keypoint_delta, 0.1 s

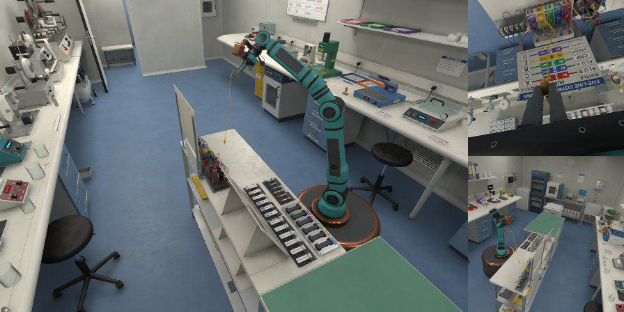R 21 453 1456, -64 71 -30, 41 -1 -91, 10. Camera 981, 0 59 81, 100 1 0

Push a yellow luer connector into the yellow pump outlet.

R500500502504500490495500509
